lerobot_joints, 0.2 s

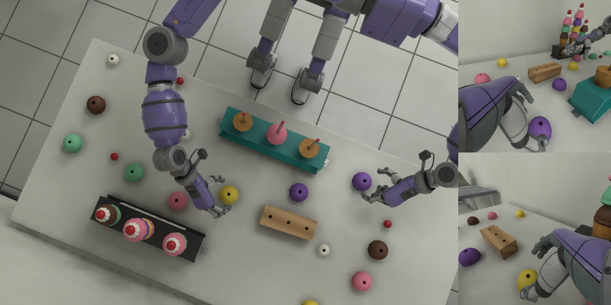R joints 95 26 -73 57 108 -47 -7, 634 -31 815, -29 50 -82, 87 50 0, 66, tips 15 6 125, 24 87 125, 7 87 125, -10 40 66. L joints 45 83 -39 91 136 -43 -31, 444 355 815, -15 -55 -82, -96 26 0, 44, tips 15 -6 120, 15 -88 121, 7 -44 74, -10 -40 66. Torso joints 374. Base. Camera 695 16 2256, -12 -5 -99, -37 93 0
{"right_j1.pos": 95.0, "right_j2.pos": 25.9, "right_j3.pos": -72.8, "right_j4.pos": 56.7, "right_j5.pos": 107.6, "right_j6.pos": -47.3, "right_j7.pos": -7.2, "right_grip.pos": 69, "right_thumb_x.pos": 14.5, "right_thumb_y.pos": 6.2, "right_thumb_z.pos": 124.5, "right_index_x.pos": 23.9, "right_index_y.pos": 87.4, "right_index_z.pos": 125.4, "right_middle_x.pos": 6.6, "right_middle_y.pos": 87.0, "right_middle_z.pos": 125.4, "right_ring_x.pos": -9.8, "right_ring_y.pos": 40.3, "right_ring_z.pos": 65.5, "left_j1.pos": 45.2, "left_j2.pos": 82.6, "left_j3.pos": -38.8, "left_j4.pos": 90.7, "left_j5.pos": 136.4, "left_j6.pos": -42.7, "left_j7.pos": -31.2, "left_grip.pos": 46, "left_thumb_x.pos": 14.6, "left_thumb_y.pos": -6.4, "left_thumb_z.pos": 120.2, "left_index_x.pos": 15.1, "left_index_y.pos": -87.7, "left_index_z.pos": 121.2, "left_middle_x.pos": 6.6, "left_middle_y.pos": -43.5, "left_middle_z.pos": 73.9, "left_ring_x.pos": -10.0, "left_ring_y.pos": -40.4, "left_ring_z.pos": 66.0, "t1.pos": 373.8, "forward.pos": 0.0, "left.pos": 0.0, "turn_left.pos": 0.0}

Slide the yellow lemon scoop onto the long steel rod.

{"right_j1.pos": 95.0, "right_j2.pos": 26.2, "right_j3.pos": -73.1, "right_j4.pos": 57.5, "right_j5.pos": 107.1, "right_j6.pos": -46.7, "right_j7.pos": -6.5, "right_grip.pos": 69, "right_thumb_x.pos": 14.5, "right_thumb_y.pos": 6.0, "right_thumb_z.pos": 124.5, "right_index_x.pos": 23.9, "right_index_y.pos": 87.8, "right_index_z.pos": 125.4, "right_middle_x.pos": 6.6, "right_middle_y.pos": 87.1, "right_middle_z.pos": 125.4, "right_ring_x.pos": -9.8, "right_ring_y.pos": 40.3, "right_ring_z.pos": 65.6, "left_j1.pos": 45.2, "left_j2.pos": 82.6, "left_j3.pos": -38.8, "left_j4.pos": 90.6, "left_j5.pos": 136.4, "left_j6.pos": -42.7, "left_j7.pos": -31.2, "left_grip.pos": 46, "left_thumb_x.pos": 14.0, "left_thumb_y.pos": -6.3, "left_thumb_z.pos": 120.4, "left_index_x.pos": 15.2, "left_index_y.pos": -87.6, "left_index_z.pos": 121.2, "left_middle_x.pos": 6.6, "left_middle_y.pos": -43.5, "left_middle_z.pos": 74.1, "left_ring_x.pos": -10.0, "left_ring_y.pos": -40.4, "left_ring_z.pos": 65.8, "t1.pos": 373.8, "forward.pos": 0.1, "left.pos": 0.1, "turn_left.pos": 0.0}
